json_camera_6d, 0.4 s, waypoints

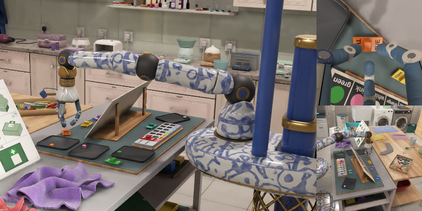R -361 66 1792, -7 96 26, 21 -24 95, 28, tips 0 -22 146, 19 11 147, -18 11 146. Base. Camera 608, 4 -96 -26
{"arm": {"position": [-0.361, 0.066, 1.792], "rotation": [-0.976, -0.120, 0.183, 0.208, -0.242, 0.948], "gripper": 0.028, "thumb": [0.000, -0.022, 0.146], "index": [0.019, 0.011, 0.147], "middle": [-0.018, 0.011, 0.146]}, "base": [0.000, 0.000, 0.000]}

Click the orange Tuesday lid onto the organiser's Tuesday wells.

{"arm": {"position": [-0.363, 0.092, 1.796], "rotation": [-0.976, -0.115, 0.184, 0.208, -0.248, 0.946], "gripper": 0.027, "thumb": [0.000, -0.022, 0.146], "index": [0.019, 0.011, 0.147], "middle": [-0.018, 0.010, 0.146]}, "base": [0.000, 0.000, 0.000]}
